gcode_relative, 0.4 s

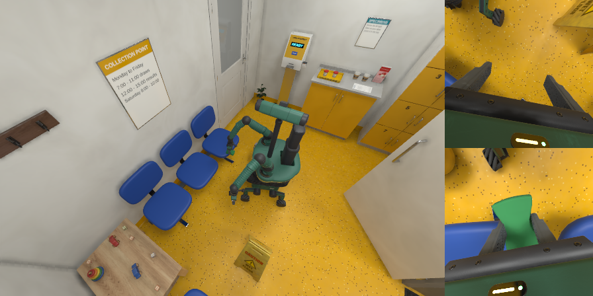R 471 -166 550, 0 0 -100, 25 97 0, 48. L 344 491 731, 3 -11 -99, -8 99 -12, 105. Base. Camera 264 1124 2286, 14 -60 -78, -98 -17 -5

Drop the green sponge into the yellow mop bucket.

T1 G91 G1 X-0.7 Y-97.0 Z-6.5 A0.0 B0.0 C-1.9 S46.1
T2 G91 G1 X-4.3 Y-13.5 Z-24.8 A-12.9 B-2.8 C10.3 S99.0
